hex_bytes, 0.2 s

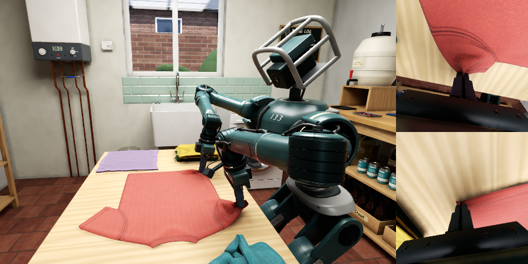R 20 407 918, -17 98 -3, 16 0 -99, 3. L 135 395 649, 20 98 3, -16 0 99, 3. Base. Camera 1230, 0 26 97, 100 -1 0

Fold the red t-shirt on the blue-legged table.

7CB8167C28018A27FCFFF82A8117507F57B8803FFF800800800
